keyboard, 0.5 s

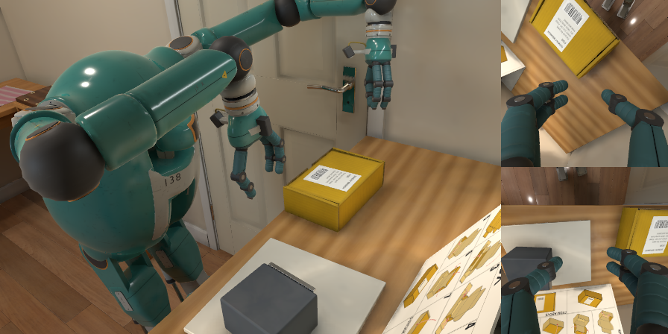R -17 425 677, 15 99 5, 57 -12 81, 62, tips 0 -40 146, 12 39 147, -12 39 147. L 264 417 969, -8 95 -31, -6 31 95, 46, tips 0 33 146, 12 -31 147, -12 -31 146. Base. Camera 1503, -5 51 86, 100 9 0

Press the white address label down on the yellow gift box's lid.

R> a6 r1 s4 L> d2 r2 w2 i1
